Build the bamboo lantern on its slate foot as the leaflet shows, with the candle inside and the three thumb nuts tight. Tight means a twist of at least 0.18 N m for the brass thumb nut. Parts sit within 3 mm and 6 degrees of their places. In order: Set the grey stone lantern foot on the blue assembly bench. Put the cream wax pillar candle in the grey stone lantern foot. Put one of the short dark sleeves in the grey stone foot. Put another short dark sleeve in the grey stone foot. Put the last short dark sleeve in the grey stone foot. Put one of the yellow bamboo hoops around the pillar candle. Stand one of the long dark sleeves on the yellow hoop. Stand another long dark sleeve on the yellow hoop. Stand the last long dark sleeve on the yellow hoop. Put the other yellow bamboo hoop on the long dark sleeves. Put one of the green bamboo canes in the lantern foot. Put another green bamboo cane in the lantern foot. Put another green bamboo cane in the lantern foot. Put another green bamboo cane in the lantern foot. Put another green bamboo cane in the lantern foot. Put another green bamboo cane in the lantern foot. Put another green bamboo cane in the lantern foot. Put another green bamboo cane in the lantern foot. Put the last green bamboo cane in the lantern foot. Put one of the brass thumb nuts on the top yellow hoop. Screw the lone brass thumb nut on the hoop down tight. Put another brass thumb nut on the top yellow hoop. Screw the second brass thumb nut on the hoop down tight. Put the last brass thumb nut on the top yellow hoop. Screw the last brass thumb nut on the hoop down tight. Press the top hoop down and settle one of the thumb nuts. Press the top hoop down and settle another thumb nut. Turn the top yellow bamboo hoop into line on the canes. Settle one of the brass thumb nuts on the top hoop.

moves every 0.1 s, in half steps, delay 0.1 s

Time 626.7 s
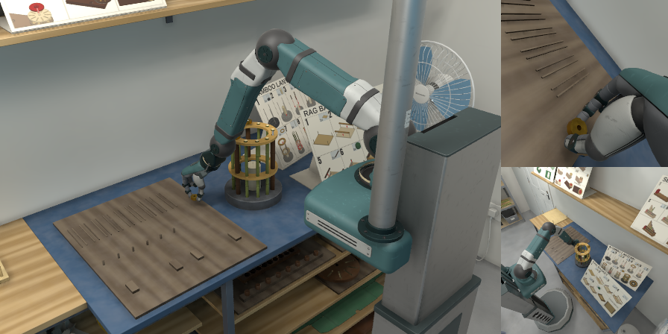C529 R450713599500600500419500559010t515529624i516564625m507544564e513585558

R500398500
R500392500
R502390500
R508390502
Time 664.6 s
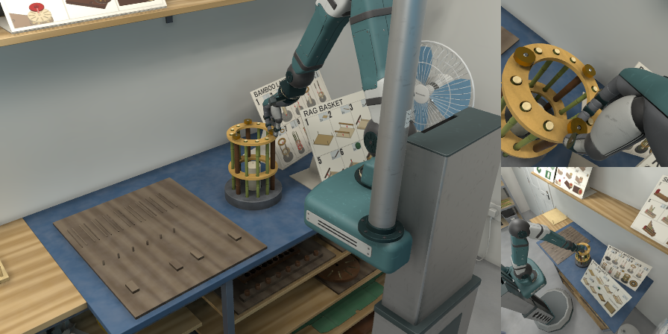C529 R513664612500600500450500587012t517528625i515567626m507545569e559544540

Rt488500500i510499500
Rt484505500i515495500
Rt486507500i513494500
Rt495509499i506492499
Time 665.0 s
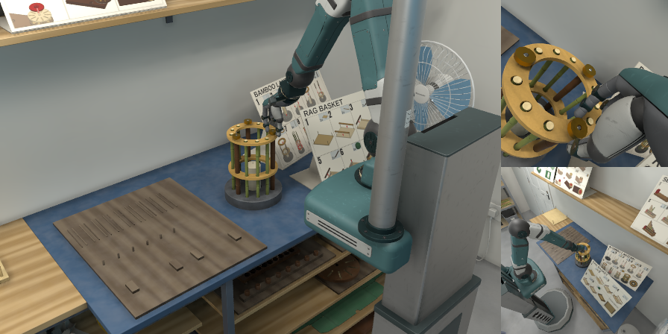C529 R513664612500600500450500587015t507526625i524567626m507545569e559544540

Rt504511499i498490498
Rt509513499i493487497
Rt510508500i494491498
Rt510507499
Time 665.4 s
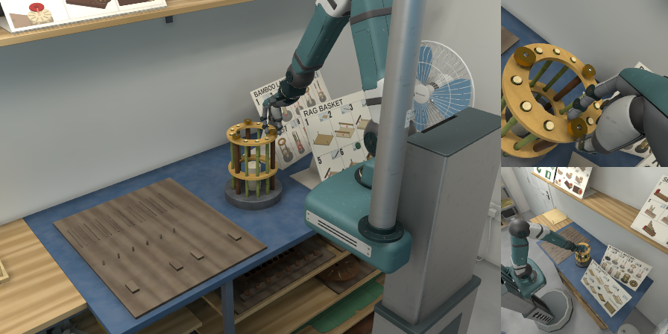C529 R513664612500600500450500587002t502535624i529559625m507545569e559544540

Ri495492497
Rt511508497i494492496
Rt511509497i493492496
Rt511509497i493492496
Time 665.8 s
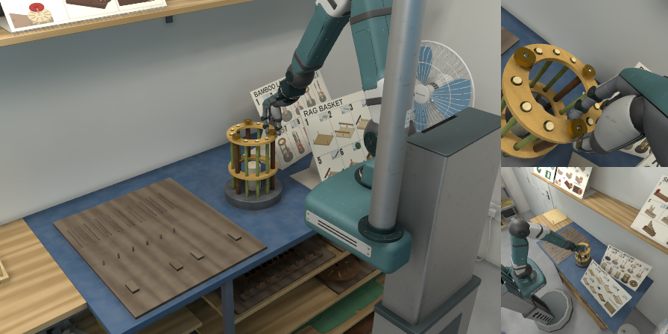C529 R513664612500600500450500587005t506533625i526560626m507545569e559544540

Rt511511497i494490497
Rt510512496i495489496
Rt508512496i497488497
Rt504500500i498500500
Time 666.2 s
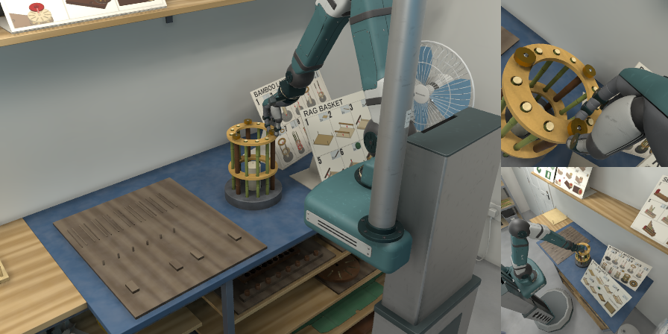C529 R513664612500600500450500587010t514530625i517565626m507545569e559544540

Rt502497500i499503500
Rt501495500i499504500
Rt498496499i502503499
Rt491499500i508501500
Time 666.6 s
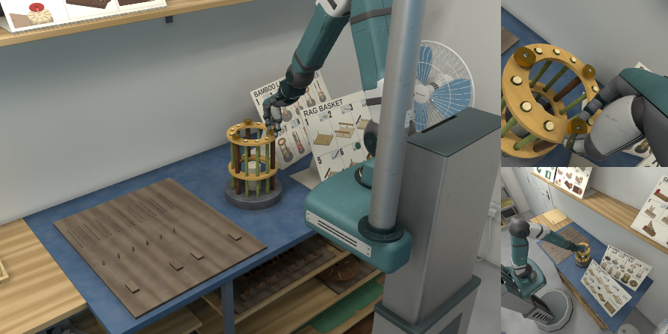C529 R513664612500600500450500587014t518527625i515568626m507545569e559544540

Rt485503500i514497500
Rt484507500i514494500
Rt491508499i509492499
Rt500510499i501490498
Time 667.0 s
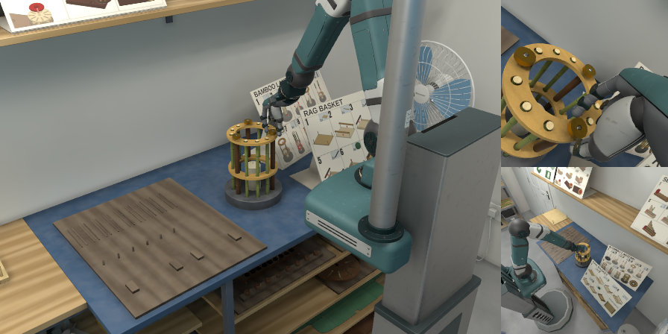C529 R513664612500600500450500587013t504528625i528566626m507545569e559544540

Rt507512499i495488498
Rt509512499i493488497
Rt510507500i495492498
Ri495493497
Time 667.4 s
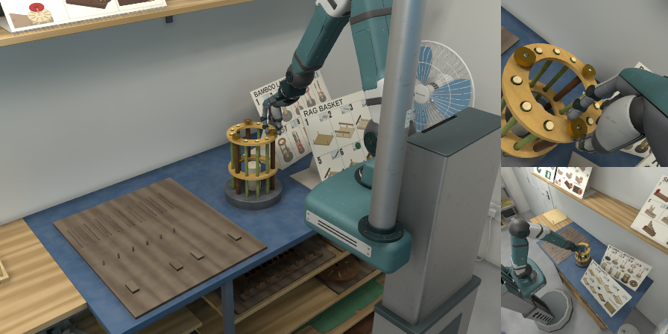C529 R513664612500600500450500587002t502535624i529558625m507545569e559544540

Rt511507498i494493497
Rt512508497i494493496
Rt512509497i493492497
Rt512510497i494491497
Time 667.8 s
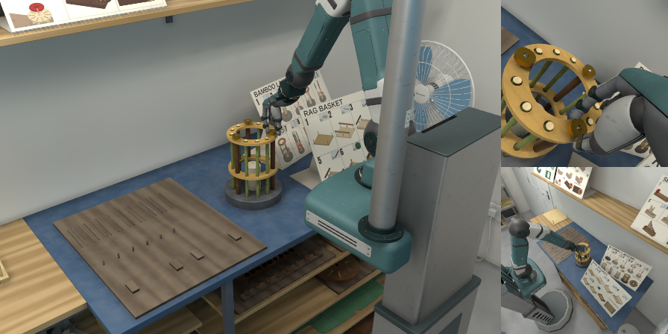C529 R513664612500600500450500587006t506532625i525562626m507545569e559544540

Rt511511497i494490497
Rt510512496
hold
Rt503498500i498502500
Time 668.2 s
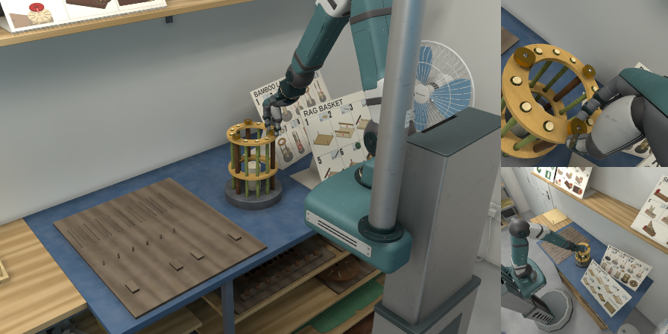C529 R513664612500600500450500587010t515530625i517565626m507545569e559544540

Rt502495500i498505500
Rt500495500
Rt494497500i505502500
Rt487502500i512498500
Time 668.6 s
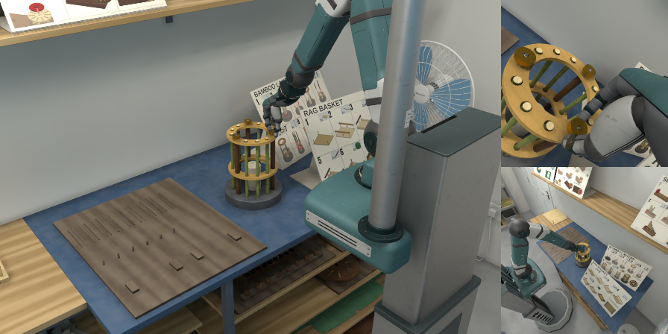C529 R513664612500600500450500587016t518526625i515569626m507545569e559544540

Rt483506500i515494500
Rt487508499i511493499
Rt496509499i504492499
Rt505511499i497489498
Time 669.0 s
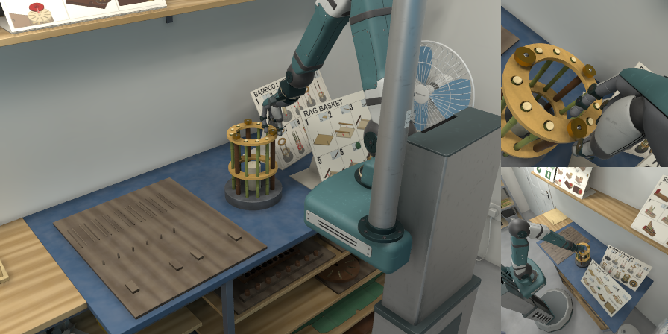C529 R513664612500600500450500587010t501530625i530564626m507545569e559544540

Rt509512499i494488497
Rt510508500i494491498
Rt510507499i495492497
Rt511507498i495493497
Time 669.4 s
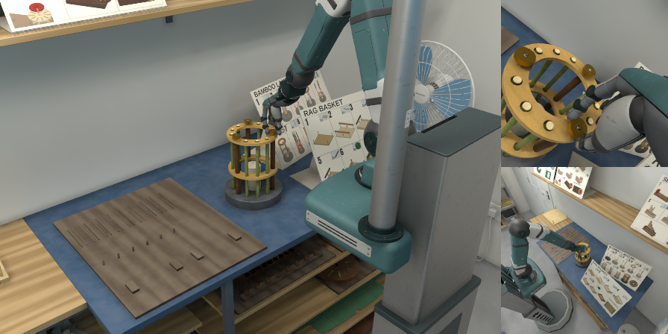C529 R513664612500600500450500587002t502535625i528559626m507545569e559544540

Rt511508498i494492497
R500502500t511509497i493492496
Rt511510497i493491496
Rt511511496i494490496
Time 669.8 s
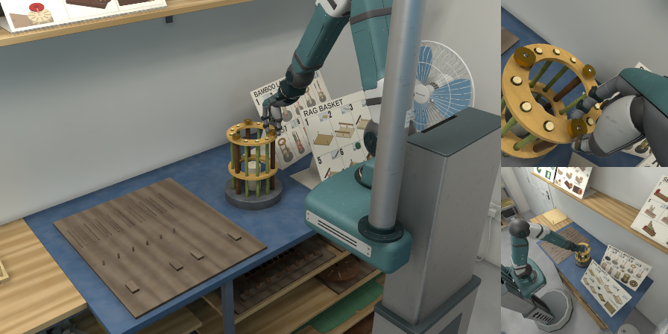C529 R513664612500600500450500587007t507531625i524562626m507545569e559544540

Rt511512496
R502500500i498488497
Rt504499500i498501500
Rt502496500i498503500
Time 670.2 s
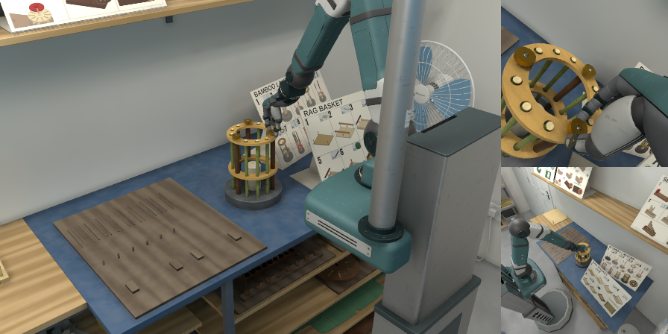C529 R513664612500600500450500587010t516530625i516565626m507545569e559544540

Rt501495500i499504500
Rt497496500i503503500
Rt489500500i509500500
Rt484504500i514496500
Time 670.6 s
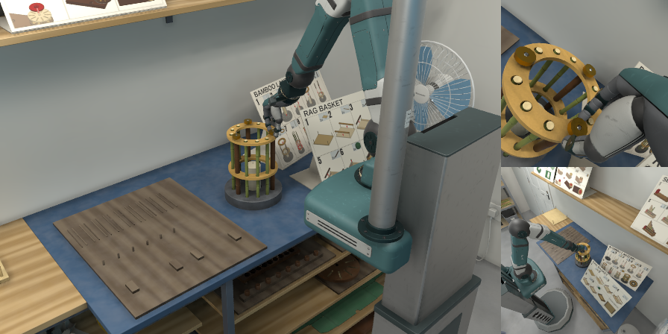C529 R513664612500600500450500587016t517526625i515569626m507545569e559544540

Rt485507500i514493500
Rt493508499i507492499
Rt502511499i499490498
Rt508513499i494488497
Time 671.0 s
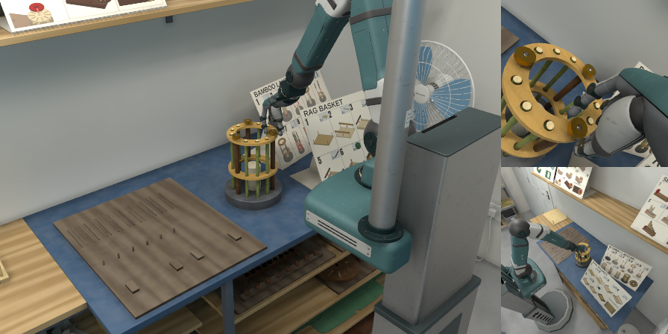C529 R513664612500600500450500587008t500531625i531563626m507545569e559544540

Rt510508500i494491498
hold
Rt510507498i495492497
Rt510508498i494492497
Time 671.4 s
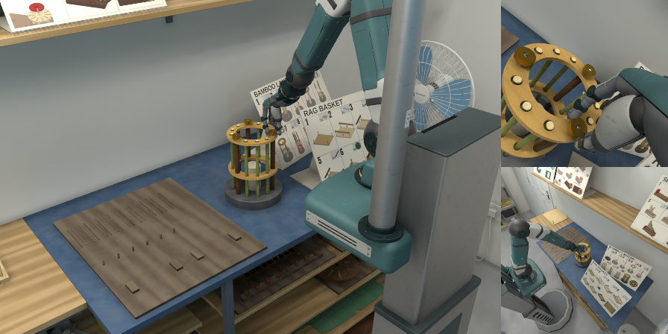C529 R513664612500600500450500587003t504534625i528560626m507545569e559544540

Rt511508497i493492496
Rt512509497
Rt511510496i494490496
Rt510511496i495489496
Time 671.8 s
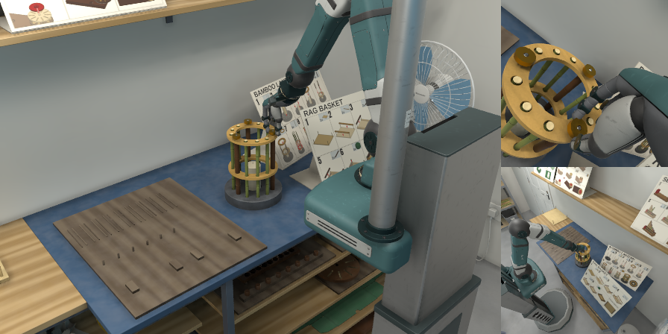C529 R513664612500600500450500587008t509531625i522563626m507545569e559544540

Rt509512497i496488497
Rt504500500i497500500
Rt503498500i499502500
Rt502495500i500504500
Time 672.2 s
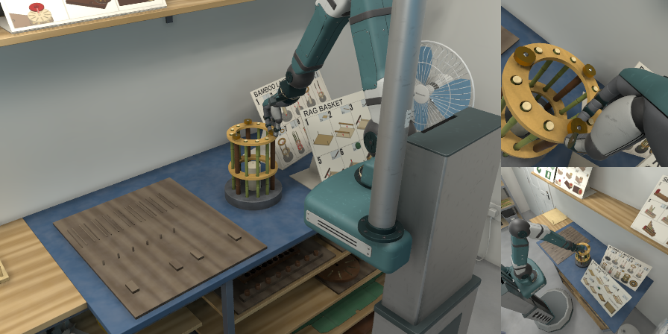C529 R513664612500600500450500587010t517530625i515565626m507545569e559544540

Rt499496500i501503500
Rt492498500i506501500
Rt486502500i513498500
Rt484506500i515494500
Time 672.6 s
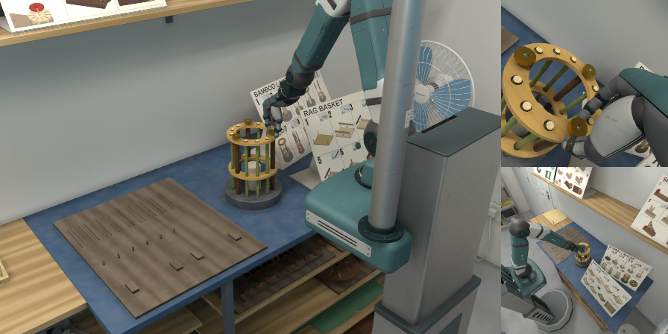C529 R513664612500600500450500587017t516525625i517569626m507545569e559544540

Rt489508499i510493499
Rt498510499i502491498
Rt506512499i495489498
Rt509512499i493488497
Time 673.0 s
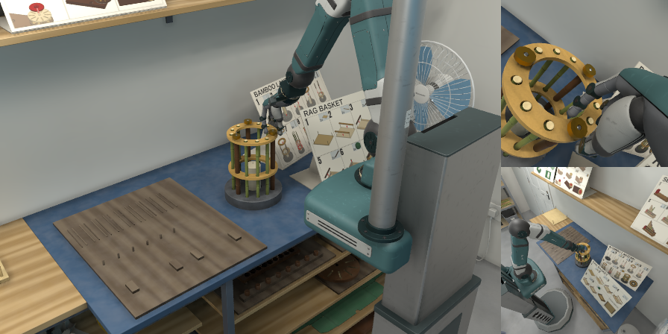C529 R513664612500600500450500587005t501533624i531561625m507545569e559544540

Rt510507500i495491498
Rt510507499i495492497
Rt511507498i495492497
Rt511508498i494492497
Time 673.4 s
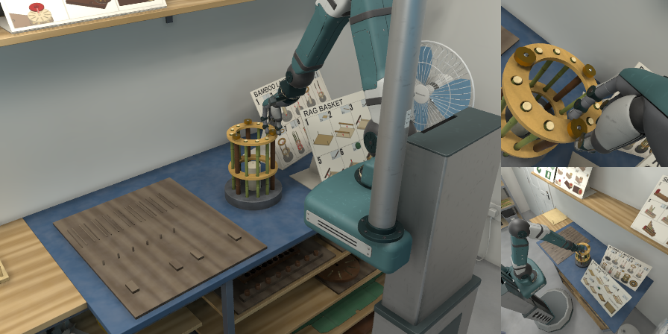C529 R513664612500600500450500587003t504534625i528560626m507545569e559544540

Rt512509497i494491496
Rt512510497i494491496
Rt512511496i494490496
hold
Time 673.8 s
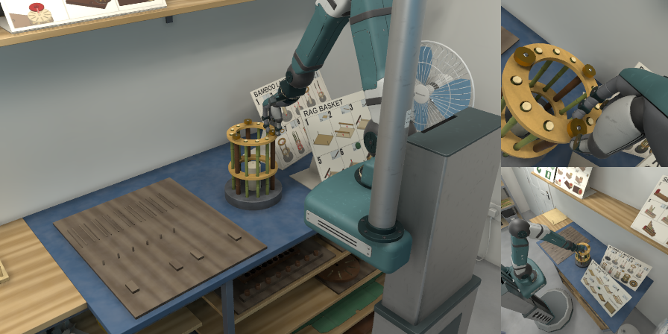C529 R513664612500600500450500587008t510531625i522563626m507545569e559544540

Rt508512496i497488497
Rt503499500i497501500
Rt502496500i498504500
Rt501495500
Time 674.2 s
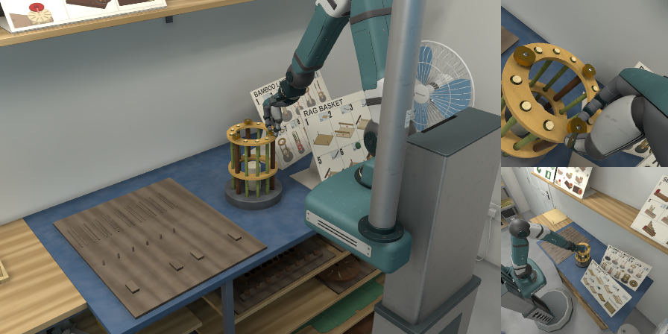C529 R513664612500600500450500587010t517530625i515565626m507545569e559544540

Rt496496500i504502500
Rt489500500i511499500
Rt484505500i515495500
Rt485507500i513494500
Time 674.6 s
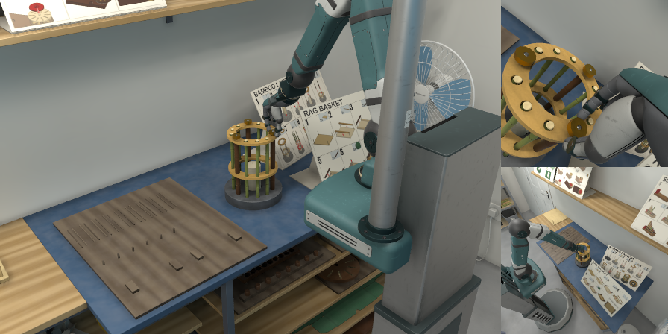C529 R513664612500600500450500587016t513525625i519568626m507545569e559544540

Rt494509499i505492499
Rt503511499i498490498
Rt509513499i494487497
Rt510508500i494491498
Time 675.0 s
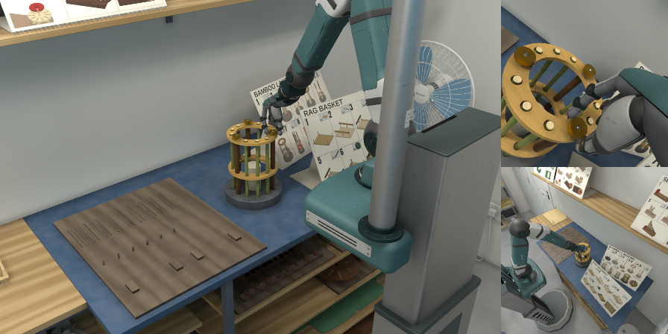C529 R513664612500600500450500587003t501534624i530560625m507545569e559544540

Rt510507499
Rt510507499i494492497
Rt511508498
Rt511508497i493492496
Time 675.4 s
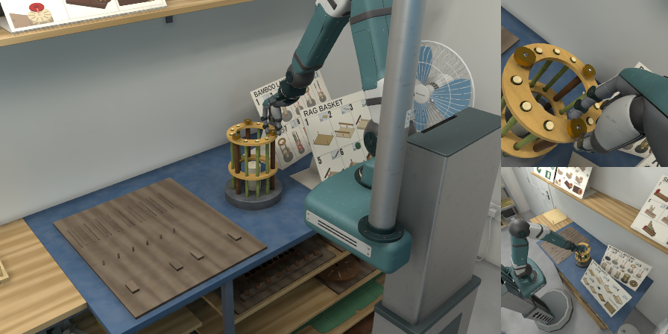C529 R513664612500600500450500587004t504534625i527560626m507545569e559544540

Rt512509497i493491496
Rt512510496i493490496
Rt510511496i495489496
Rt509512496
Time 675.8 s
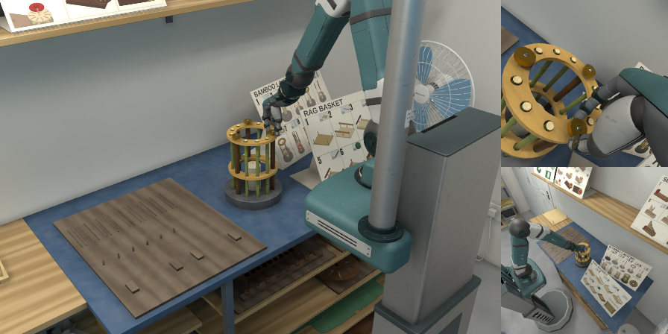C529 R513664612500600500450500587009t512530625i519564626m507545569e559544540

Rt504500500i498500500
Rt502497500i499503500
Rt501495500i499504500
Rt498496500i502503500
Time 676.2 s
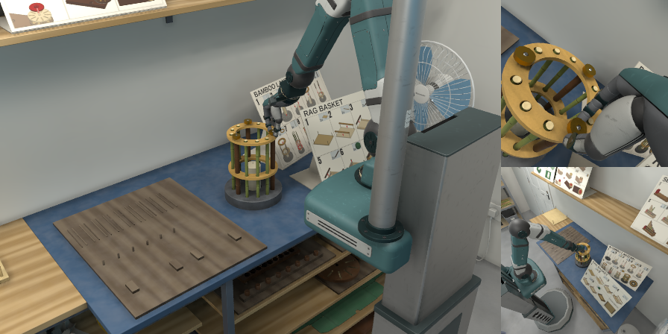C529 R513664612500600500450500587012t518529625i515566626m507545569e559544540

Rt491499500i508501500
Rt485503500i514497500
Rt484507500i515493500
Rt491508499i509492499
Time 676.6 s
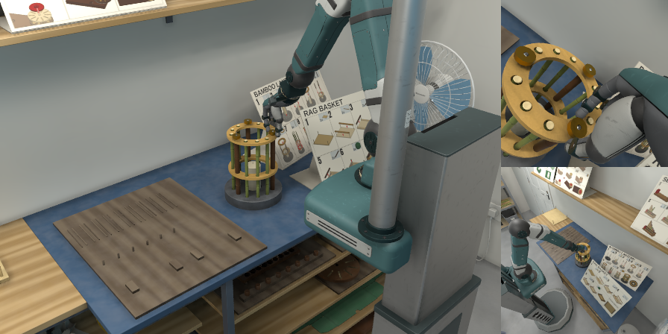C529 R513664612500600500450500587016t510526625i522568626m507545569e559544540

Rt500510499i500490498
Rt507512499i494488497
Rt509512499i493488497
Rt510507500i495492498
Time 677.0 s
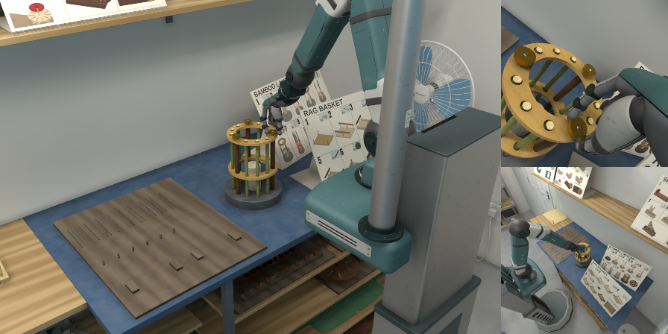C529 R513664612500600500450500587002t502535624i529559625m507545569e559544540

Rt510507499i495492497
Rt511507498i494492497
R500502500t511508497i493492496
Rt512509497i493492496
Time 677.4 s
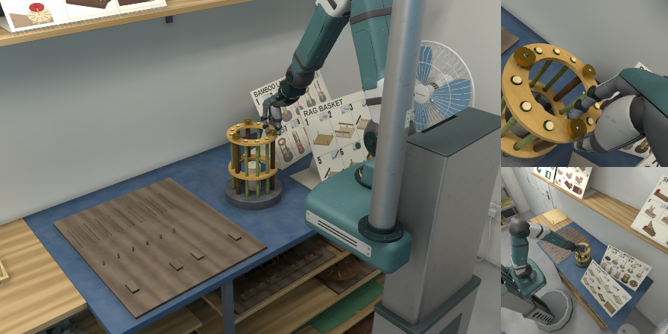C529 R513664612500600500450500587004t505533625i527561626m507545569e559544540

Rt512510497i494491497
Rt511511497i495489497
Rt509512496
Rt507512496
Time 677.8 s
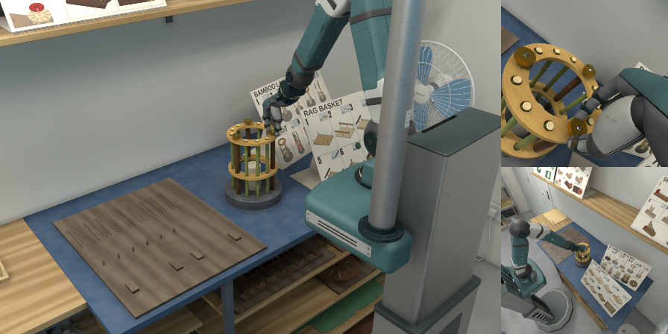C529 R513664612500600500450500587009t513530625i518565626m507545569e559544540

Rt503498500i498501500
Rt502495500i498504500
Rt500495500i499504500
Rt494497499i505502499
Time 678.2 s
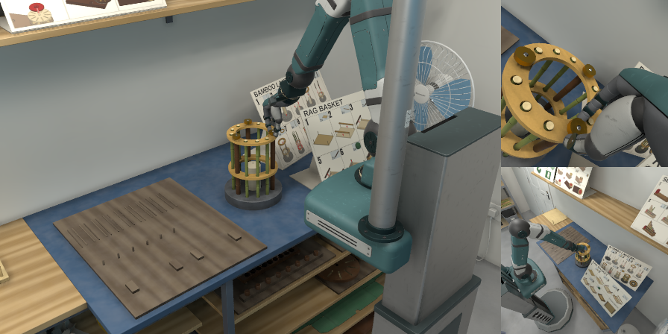C529 R513664612500600500450500587013t517528625i515567626m507545569e559544540

Rt487501500i512499500
Rt484506500i515495500
Rt488508500i512493500
Rt497509500i504491499
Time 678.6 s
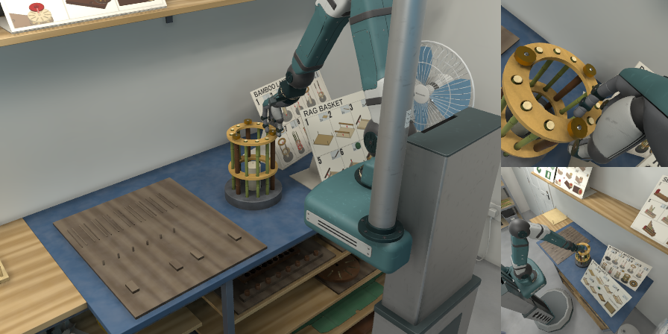C529 R513664612500600500450500587014t506527625i526567626m507545569e559544540

Rt505511499i497489498
Rt509512499i493488497
Rt510508499i494492497
Rt510507499
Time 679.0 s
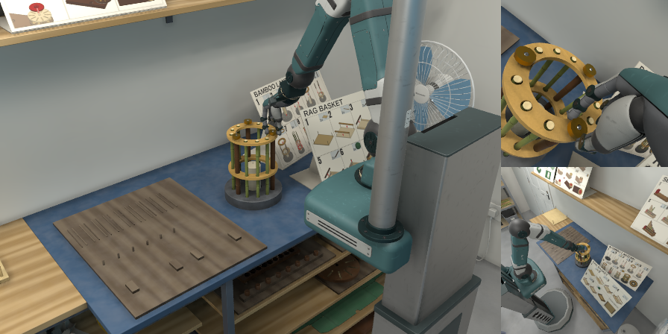C529 R513664612500600500450500587002t502535625i529559625m507545569e559544540

Rt510507498i495492497
Rt510508498i494492497
Rt511509497i493492497
Rt511510497i493492497
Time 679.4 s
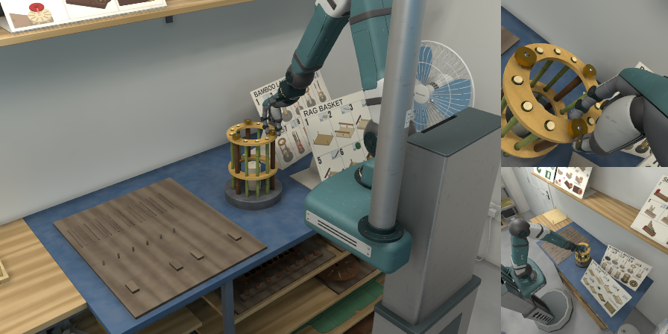C529 R513664612500600500450500587006t506532625i526561626m507545569e559544540

Rt511511496i494490496
Rt509512496i495489496
Rt508513496
Rt503511497i500490497
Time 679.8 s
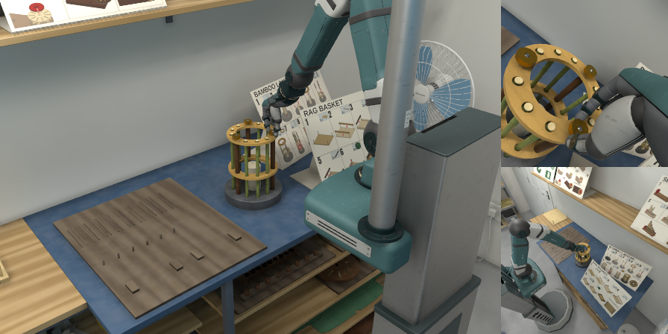C529 R512664612500600500450500587009t515530625i517564626m507545569e559544540

Rt501504499i500496499
Rt500496500i499504500
Rt501495500i499505500
Rt500496500
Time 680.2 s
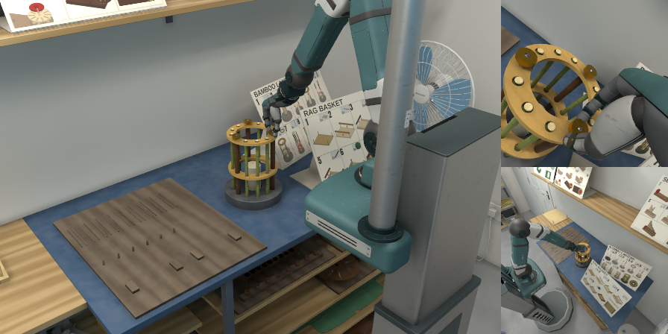C529 R512664612500600500450500587011t518529625i515566626m507545569e559544540

hold
Rt499499500
hold
Rm500500501
Rt498499500m499500502
hold
R500498500t498498500i500501500m499500502
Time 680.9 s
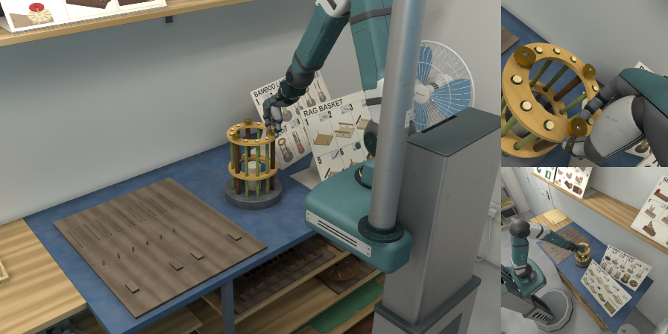C529 R513664612500600500450500587017t517525625i515570626m506545571e559544540

R500490500m500500502
R500478500
R500466500
R500460500m500499501
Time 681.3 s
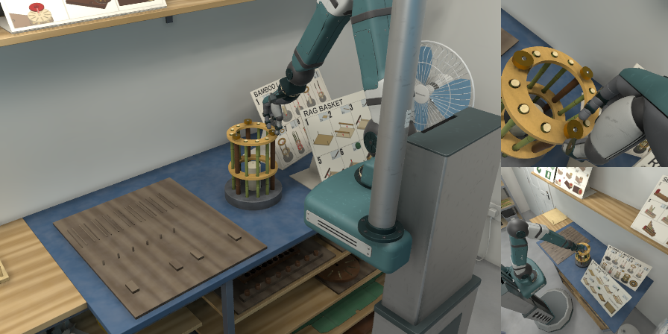C529 R513661612500600500450500587019t515523625i515571626m506545572e560543539

R500466500
R500474500m500499501
R500486500
R500494500m500500501
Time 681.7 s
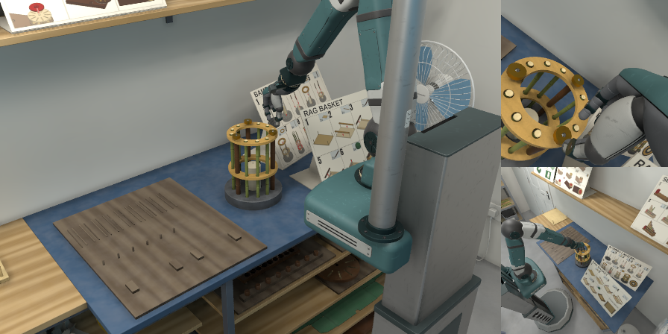C529 R513654612500600500450500587019t515523625i515571626m506544573e562541534

hold
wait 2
Rt500496501i501505501m500500505
Rt499485502i500517502m499503521
Rt500474500i503526500m498525542
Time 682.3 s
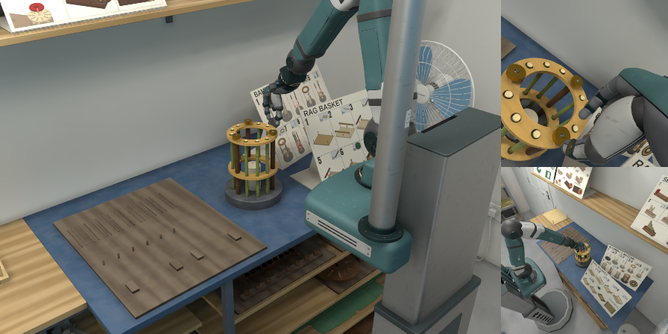C529 R513654612500600500450500587022t515521625i515574626m506543577e563541534

Rt500470498i506526498m497553545
Rt501478496i506519496m501553528
Rt500488497i506510497m502538509
Rt500496499m503519500
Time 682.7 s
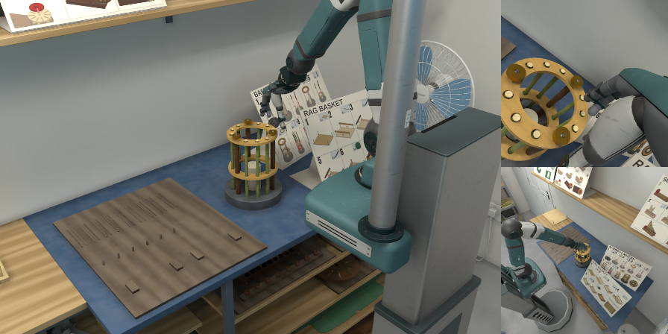C529 R513654612500600500450500587093t515490623i521603625m505594626e563541534

Rm501509500
Ri501504499
Rt500505501i501499500m500496500
R500500500502496498500t500504501
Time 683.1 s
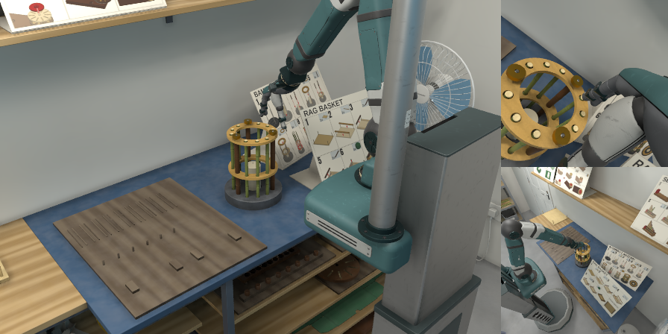C529 R513654612500600500450500587096t515488623i523603625m506606626e563541534

R500502500504492496500t500509501i500492500m500490500
R500504498506486492500t500513501i500493499m500489500
R498504498508482490500t500513500m500489499
R498504498509478488500t500511500i500493499m500489500
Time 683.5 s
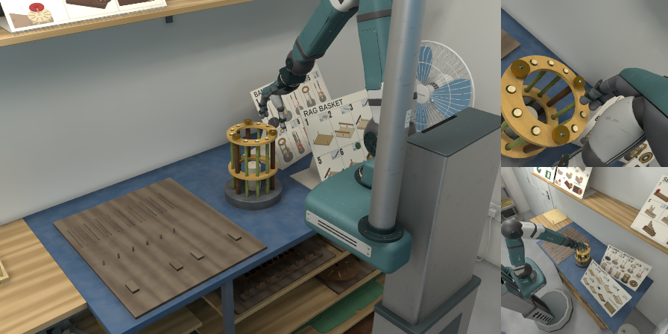C529 R513655612504600503443500582078t515500625i524592626m506594626e563541534

R500506496509478488500t500510500i500490500m500488500
R500512496508484490500t500512500i500489500m500488500
R498518498504490494500t500510500i500489500m500488500
R498514500t500509500i500488500m500489500
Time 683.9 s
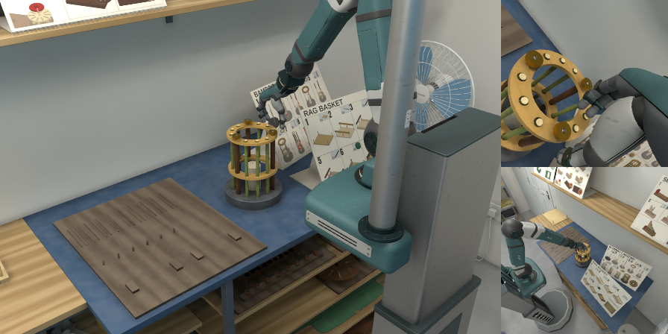C529 R513657612511599510433500574052t515514625i524582626m506580625e562541534

Rt500508500i500495500m500495500
Rt500502500i500494500m500496500
Rt500503500
R500502500t500503499i500496499m500496499
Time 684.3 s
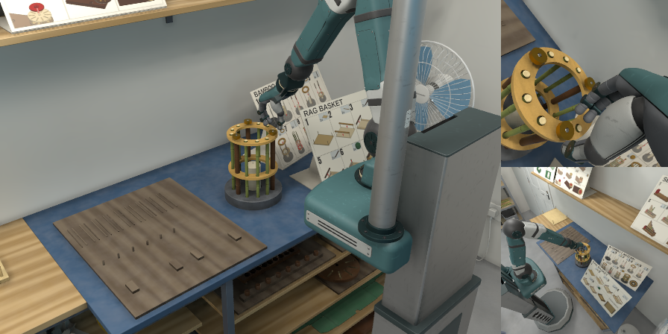C529 R513658612511599510432500573036t515521625i524573626m506572625e561542536

R498512502500498500500t500505499m500498499
R496522502t500501500i501500500m500501500
R494524502i500501501m500501501
R496522500m500501501
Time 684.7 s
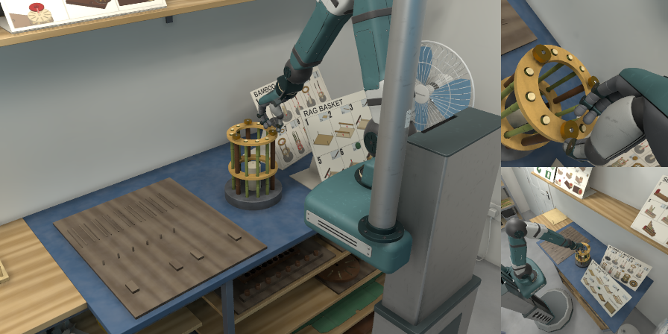C529 R512661612512599511431500573031t515524624i524570625m506570625e560542537

R498518500
R500512500
R500506500
hold
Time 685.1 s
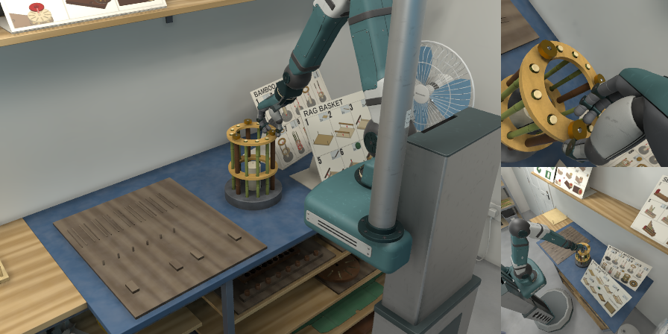C529 R512664612511599510431500573033t515523625i524571626m506571626e558544540

hold
Rt500506500i500493500m500495500
R500500500
Ri500493500m500494500
Rt500501500i500493500m500494500
